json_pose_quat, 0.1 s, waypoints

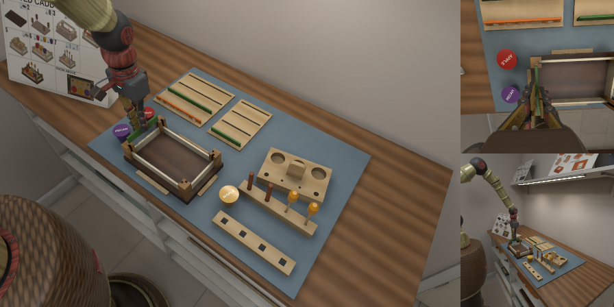R 426 265 105, 0 0 -100, 41 -91 0, 5. Base. Camera 358 -326 695, 32 52 -79, 87 -49 3
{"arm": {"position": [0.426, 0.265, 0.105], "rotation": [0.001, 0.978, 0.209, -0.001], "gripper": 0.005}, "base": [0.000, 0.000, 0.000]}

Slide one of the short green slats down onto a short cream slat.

{"arm": {"position": [0.426, 0.264, 0.100], "rotation": [0.001, 0.977, 0.213, -0.001], "gripper": 0.000}, "base": [0.001, 0.000, 0.001]}
